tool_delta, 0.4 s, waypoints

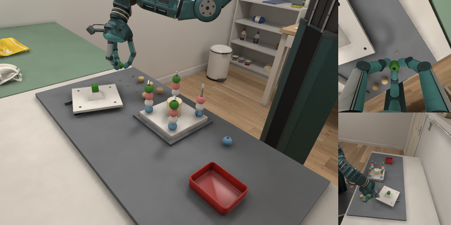R -162 344 815, 1 100 -1, 49 0 87, 19, tips 0 -18 151, 15 9 151, -15 9 151. Base. Camera 429, 3 56 83, 100 -5 0

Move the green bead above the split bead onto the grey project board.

R510503511500501500485t500515493i482488489m517489490 B500500500
